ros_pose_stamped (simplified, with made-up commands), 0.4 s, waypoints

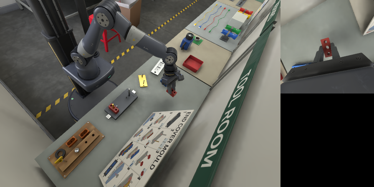R 643 174 84, 40 -6 -91, -14 -99 0, 25. Base. Camera 711 -314 721, -26 46 -85, 78 62 9
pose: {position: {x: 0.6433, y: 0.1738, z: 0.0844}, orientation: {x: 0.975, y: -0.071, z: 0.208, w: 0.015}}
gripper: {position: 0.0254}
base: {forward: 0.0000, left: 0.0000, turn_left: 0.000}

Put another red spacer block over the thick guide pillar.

pose: {position: {x: 0.5220, y: 0.0721, z: 0.1234}, orientation: {x: 0.977, y: -0.031, z: 0.209, w: 0.005}}
gripper: {position: 0.0000}
base: {forward: 0.0000, left: -0.0001, turn_left: 0.000}
